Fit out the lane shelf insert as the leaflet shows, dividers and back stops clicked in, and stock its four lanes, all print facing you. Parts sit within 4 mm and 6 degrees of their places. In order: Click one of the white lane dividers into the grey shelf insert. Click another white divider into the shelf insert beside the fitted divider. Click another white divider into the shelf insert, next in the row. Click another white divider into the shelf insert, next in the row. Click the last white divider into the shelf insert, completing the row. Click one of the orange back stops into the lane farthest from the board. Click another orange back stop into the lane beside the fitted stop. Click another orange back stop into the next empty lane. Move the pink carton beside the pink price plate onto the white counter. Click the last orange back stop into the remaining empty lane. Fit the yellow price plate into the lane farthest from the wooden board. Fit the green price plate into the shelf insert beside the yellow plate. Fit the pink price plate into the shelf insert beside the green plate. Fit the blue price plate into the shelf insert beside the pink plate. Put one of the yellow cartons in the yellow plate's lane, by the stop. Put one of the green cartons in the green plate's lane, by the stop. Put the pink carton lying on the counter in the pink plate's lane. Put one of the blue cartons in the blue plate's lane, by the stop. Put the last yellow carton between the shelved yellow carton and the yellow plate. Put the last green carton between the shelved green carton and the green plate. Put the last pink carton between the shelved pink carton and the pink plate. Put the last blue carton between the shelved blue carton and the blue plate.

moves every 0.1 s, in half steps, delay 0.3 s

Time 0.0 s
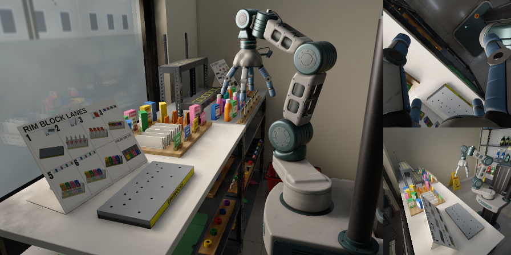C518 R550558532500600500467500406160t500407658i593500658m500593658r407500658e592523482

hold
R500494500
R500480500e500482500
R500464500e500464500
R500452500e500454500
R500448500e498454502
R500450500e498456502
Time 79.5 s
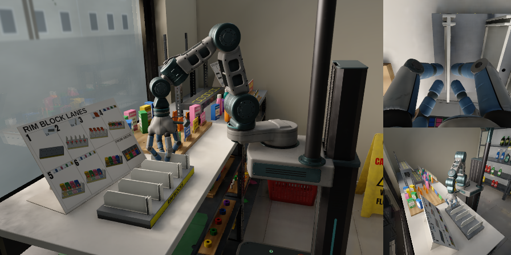C518 R470613513500600497410499457027t500478658i523500657m500523657r477500657e528507527

R502436518
R506438547500500498500
R507446573
R507458595
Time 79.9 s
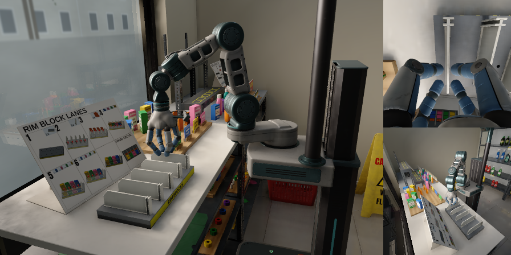C518 R470605513500600497410499457026t500478658i523500657m500523657r477500657e532506528

R508466605
R510474609502502500500
R512478610
R512480610
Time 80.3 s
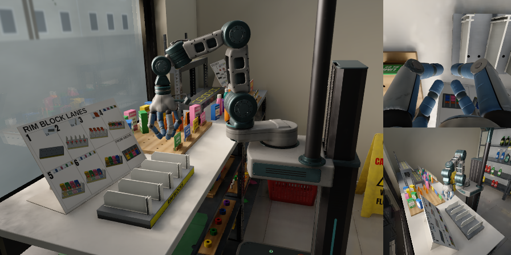C518 R471595524500600497410499457026t500478658i523500657m500523657r477500657e539505535

R512482612502500498500
R512486612
R510488611
R512490612502500500500
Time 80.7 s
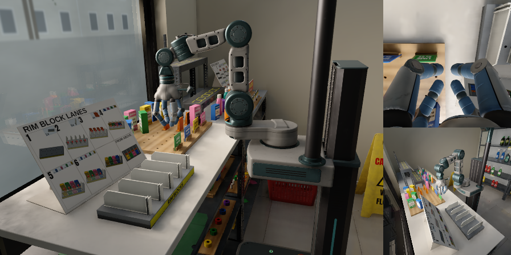C518 R473589551500600498409499458026t500478658i523500657m500523657r477500657e542505543

R512494612
R512500612502502500500
R512506612
R512510612
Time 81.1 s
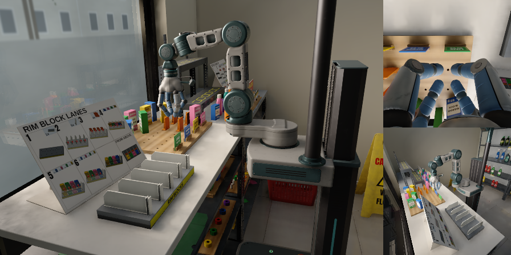C518 R476586575501600498410500457026t500478658i523500657m500523657r477500657e542505552

R512514610
R512522610
R510530603504500500500
R508540585
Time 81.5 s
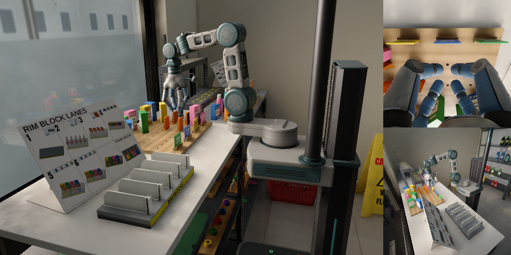C518 R478586595501600499409500458026t500478658i523500657m500523657r477500657e538506563

R506548561
R503546532
R501536512
R500520500
